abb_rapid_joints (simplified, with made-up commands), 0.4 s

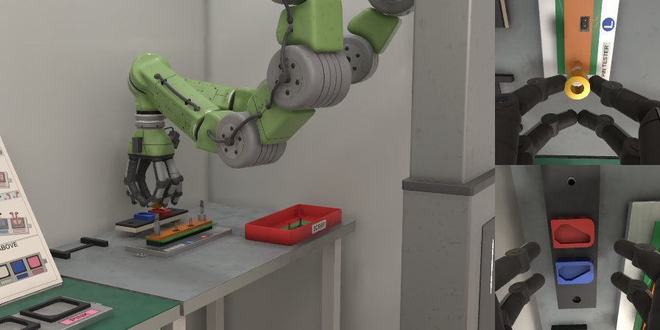R joints -14 31 19 49 137 124 -29, 610 -66 72, -1 0 -100, -100 0 1, 70, tips 18 -43 147, 18 43 147, -18 43 147, -18 -43 147. L joints -14 -3 42 77 112 156 127, 484 97 108, 0 0 -100, -100 0 0, 18, tips 19 17 146, 18 -17 146, -18 -7 142, -18 8 142. Torso joints 750. Base. Camera -468 1256 407, 52 -84 -15, -85 -53 0
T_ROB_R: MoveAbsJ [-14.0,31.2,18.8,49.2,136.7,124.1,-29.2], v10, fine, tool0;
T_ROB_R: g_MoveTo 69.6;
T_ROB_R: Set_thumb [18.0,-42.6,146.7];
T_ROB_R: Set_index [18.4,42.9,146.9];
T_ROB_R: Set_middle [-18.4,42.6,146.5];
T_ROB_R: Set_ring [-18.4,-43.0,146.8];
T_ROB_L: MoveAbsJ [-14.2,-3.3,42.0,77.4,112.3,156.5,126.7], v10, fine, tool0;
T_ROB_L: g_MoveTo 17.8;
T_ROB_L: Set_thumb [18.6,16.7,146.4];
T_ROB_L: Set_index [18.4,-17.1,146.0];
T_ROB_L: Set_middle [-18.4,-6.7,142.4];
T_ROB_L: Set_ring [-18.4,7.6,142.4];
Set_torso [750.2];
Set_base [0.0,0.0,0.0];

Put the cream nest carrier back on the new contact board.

T_ROB_R: MoveAbsJ [-14.0,31.6,18.1,49.2,137.6,122.7,-28.3], v10, fine, tool0;
T_ROB_R: g_MoveTo 70.1;
T_ROB_R: Set_thumb [18.0,-42.9,146.7];
T_ROB_R: Set_index [18.4,43.3,146.9];
T_ROB_R: Set_middle [-18.4,43.0,146.5];
T_ROB_R: Set_ring [-18.4,-43.3,146.8];
T_ROB_L: MoveAbsJ [-14.1,-3.3,41.7,77.3,113.6,155.2,127.8], v10, fine, tool0;
T_ROB_L: g_MoveTo 3.2;
T_ROB_L: Set_thumb [18.5,8.7,143.5];
T_ROB_L: Set_index [18.4,-4.5,141.7];
T_ROB_L: Set_middle [-18.4,-5.6,141.3];
T_ROB_L: Set_ring [-18.4,6.2,141.9];
Set_base [0.1,0.0,0.0];
